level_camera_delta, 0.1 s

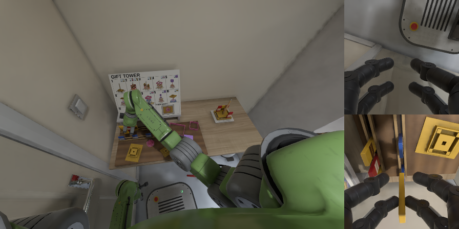R -255 592 338, -37 93 -3, 8 1 -100, 30, tips 18 -23 147, 18 23 147, -18 10 147, -18 -10 147. L -223 918 40, 0 100 0, 43 0 -90, 21, tips 18 18 146, 18 -18 147, -18 -18 147, -18 18 147. Base. Head -14 53. Camera 1596, 0 80 60, 100 0 0

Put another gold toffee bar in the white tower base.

R534498503500518501501t500500500i500501500m500491497r500508497 L500500500500500500501t500500500i500500500m500500500r500500500 B500500500
